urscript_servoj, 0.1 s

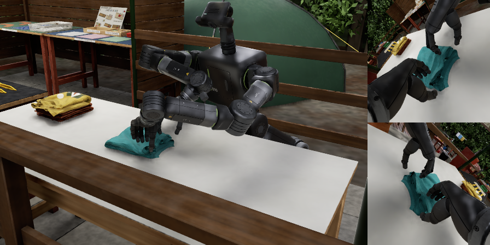R joints 118 -10 -97 93 64 -105 120, 489 116 56, 13 -5 -99, 92 -36 15, 51, tips 15 14 125, 21 80 125, 4 80 125, -13 80 121, -28 83 109. L joints 93 29 -56 56 108 -98 -75, 609 167 55, -3 -10 -99, 25 96 -11, 52, tips 15 -14 124, 21 -80 125, 4 -80 126, -13 -80 122, -27 -83 109. Torso joints 130. Base. Camera 1222 1198 600, -56 -75 -36, -80 59 1
servoj([2.0511, -0.1700, -1.6949, 1.6177, 1.1159, -1.8281, 2.1010]) # right
rq_move(120) # right
set_thumb([0.015, 0.014, 0.125]) # right
set_index([0.021, 0.080, 0.125]) # right
set_middle([0.004, 0.080, 0.125]) # right
set_ring([-0.013, 0.080, 0.121]) # right
set_little([-0.028, 0.083, 0.109]) # right
servoj([1.6191, 0.5051, -0.9859, 0.9782, 1.8903, -1.7132, -1.3049]) # left
rq_move(118) # left
set_thumb([0.015, -0.014, 0.124]) # left
set_index([0.021, -0.080, 0.125]) # left
set_middle([0.004, -0.080, 0.126]) # left
set_ring([-0.013, -0.080, 0.122]) # left
set_little([-0.027, -0.083, 0.109]) # left
set_torso([0.130])
set_base([0.000, 0.000, 0.0000])

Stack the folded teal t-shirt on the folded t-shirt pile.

servoj([2.0482, -0.1696, -1.6977, 1.6163, 1.1132, -1.8246, 2.0998]) # right
rq_move(117) # right
set_thumb([0.015, 0.012, 0.125]) # right
set_index([0.021, 0.081, 0.125]) # right
set_middle([0.004, 0.081, 0.125]) # right
set_ring([-0.013, 0.082, 0.121]) # right
set_little([-0.028, 0.084, 0.109]) # right
servoj([1.6158, 0.5058, -0.9862, 0.9807, 1.8894, -1.7105, -1.3054]) # left
rq_move(115) # left
set_thumb([0.015, -0.012, 0.124]) # left
set_index([0.021, -0.081, 0.125]) # left
set_middle([0.004, -0.081, 0.126]) # left
set_ring([-0.013, -0.082, 0.122]) # left
set_little([-0.027, -0.084, 0.109]) # left
